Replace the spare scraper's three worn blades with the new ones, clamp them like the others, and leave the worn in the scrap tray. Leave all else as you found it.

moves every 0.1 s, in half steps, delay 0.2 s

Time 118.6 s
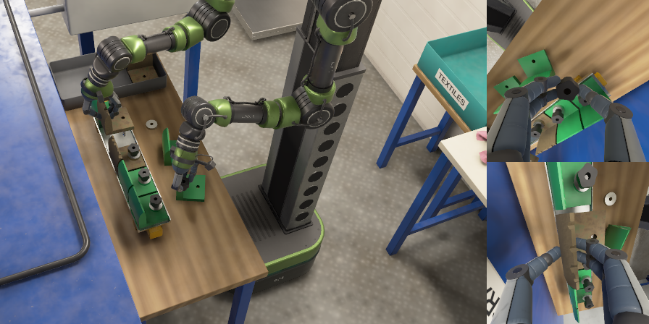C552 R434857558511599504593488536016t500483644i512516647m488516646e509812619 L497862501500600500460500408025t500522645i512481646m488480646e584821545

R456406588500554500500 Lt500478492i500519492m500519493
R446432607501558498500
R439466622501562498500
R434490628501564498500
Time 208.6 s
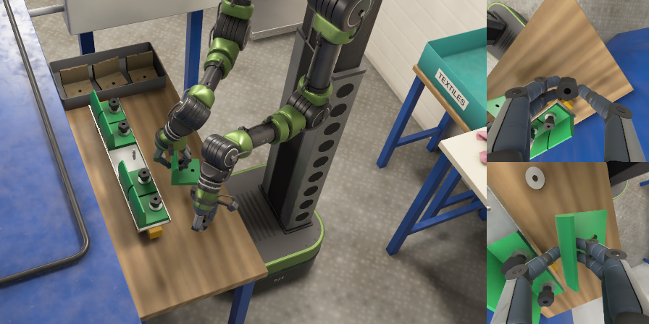C552 R488873527512599502599488510016t500483644i512516646m488516646e526813610 L512861469500600500460500408025t500522645i512481646m488480645e581821543

R390428525500472500500
R384440525500472500500
R379454527500476500500t500521491m500482492
R377472526500478500500
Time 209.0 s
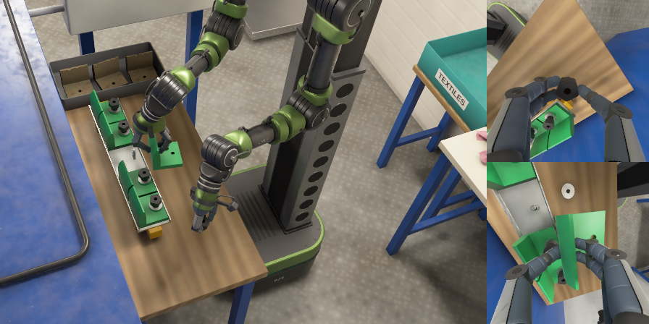C552 R472858530512599504596487525016t500483644i512516646m488516646e520812609 L512861469500600500460500408025t500522645i512481646m488480645e581821543

R391492524500482500500
R419512519500486500500
R452520514
R479514508499496502500
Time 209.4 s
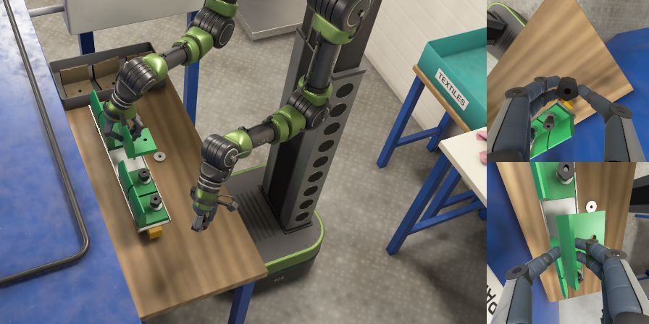C552 R452853533512599505592487537016t500482644i512516646m488516646e511808607 L512861469500600500460500408025t500522645i512481646m488480645e581821543

R493506506
hold
hold
hold
